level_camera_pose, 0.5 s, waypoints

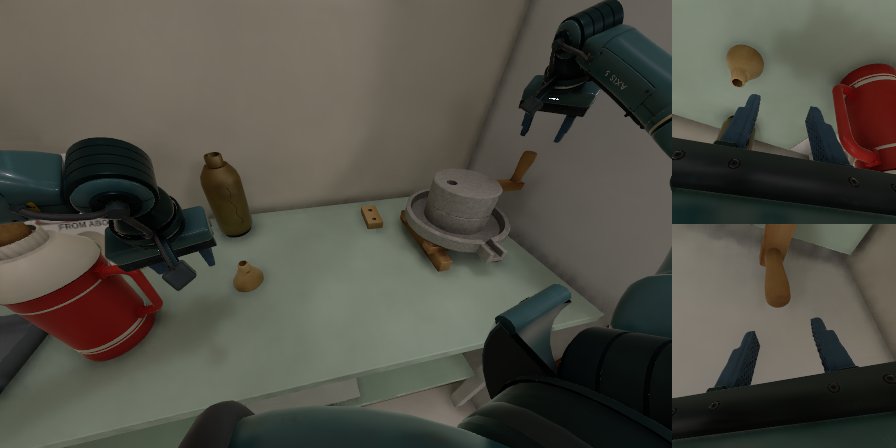R 488 156 551, 39 86 34, -66 0 75, 56. L -252 294 262, -18 93 31, -88 -1 -48, 50. Base. Head -24 38. Camera 1259, 0 62 79, 100 0 0
R622539388539586534434500575056 L437574315482593531412499452050 B500500500 E500500

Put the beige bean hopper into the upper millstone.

L446591339474586544414500450050
